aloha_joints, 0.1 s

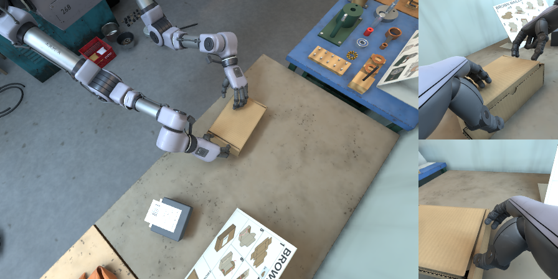R joints 44 -8 56 23 -60 17, 719 -77 87, -1 62 -78, 100 -6 -7, 60, tips 15 9 124, 24 84 125, 5 84 125, -11 40 66, -27 38 59. L joints 28 -7 84 25 -68 -12, 651 101 94, 10 -40 -91, -92 30 -24, 70, tips 15 -4 124, 24 -89 126, 5 -89 125, -15 -94 122, -37 -88 110. Torso joints 445. Base. Camera 866 -289 802, -24 26 -93, 81 58 -5
[0.495, -0.126, 1.469, 0.441, -1.190, -0.215, 0.72, 0.015, -0.004, 0.124, 0.024, -0.089, 0.126, 0.005, -0.089, 0.125, -0.015, -0.094, 0.122, -0.037, -0.088, 0.110, 0.760, -0.137, 0.982, 0.396, -1.049, 0.302, 0.63, 0.015, 0.009, 0.124, 0.024, 0.084, 0.125, 0.005, 0.084, 0.125, -0.011, 0.040, 0.066, -0.027, 0.038, 0.059, 0.445, 0.000, 0.000, 0.000]

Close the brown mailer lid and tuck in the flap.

[0.499, -0.126, 1.485, 0.448, -1.200, -0.204, 0.72, 0.014, -0.005, 0.124, 0.024, -0.089, 0.126, 0.005, -0.088, 0.126, -0.014, -0.089, 0.123, -0.037, -0.089, 0.109, 0.753, -0.140, 0.987, 0.393, -1.046, 0.302, 0.63, 0.013, 0.009, 0.124, 0.024, 0.084, 0.126, 0.005, 0.083, 0.125, -0.011, 0.040, 0.066, -0.027, 0.038, 0.059, 0.445, 0.000, 0.000, 0.000]
